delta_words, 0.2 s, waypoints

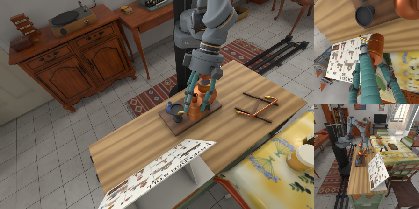R 53 493 351, -30 87 -39, 55 49 67, 67. Base. Camera 722, -13 79 60, 99 16 0

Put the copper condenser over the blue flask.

R left 10 away 11 cw 9 close 3 B500500500
